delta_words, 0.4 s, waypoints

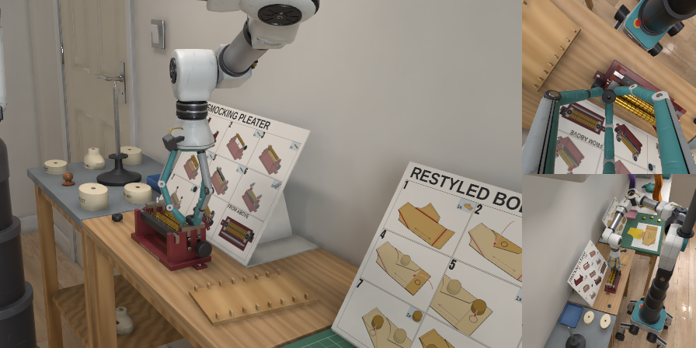R -127 405 1074, -1 100 0, -61 -1 80, 21, tips 0 -17 198, 15 8 199, -14 9 199. Camera 500, 1 28 96, 100 -3 0

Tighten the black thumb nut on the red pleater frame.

R up 1 ccw 22 open 6t500497500i503502500m497502500
